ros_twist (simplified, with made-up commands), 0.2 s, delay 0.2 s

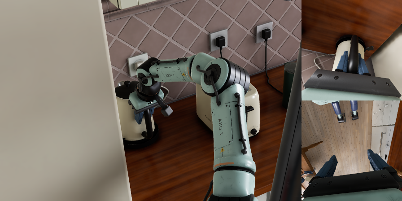R 297 13 1100, 0 0 -100, 0 100 0, 94. L 41 780 860, -1 39 -92, -100 -3 0, 25. Camera -496 -408 1773, 36 75 -55, 87 -48 -9

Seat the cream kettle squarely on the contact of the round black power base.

right_twist: {linear: {x: 0.000, y: 0.000, z: 0.000}, angular: {x: 0.00, y: 0.00, z: 0.00}}
right_gripper: {position: 0.094}
left_twist: {linear: {x: 0.003, y: -0.001, z: -0.001}, angular: {x: 0.00, y: 0.00, z: 0.00}}
left_gripper: {position: 0.052}
